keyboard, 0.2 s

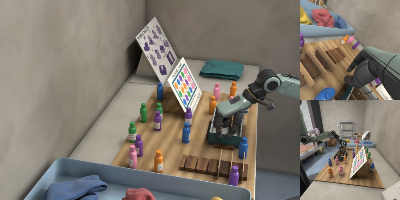R 290 804 1260, -11 99 1, -99 -11 -7, 4, tips 20 39 149, 21 73 150, 8 52 90, -13 48 80. Base. Camera 908, 0 46 89, 100 0 0

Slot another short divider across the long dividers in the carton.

> a8 f1 s26 k1 e9
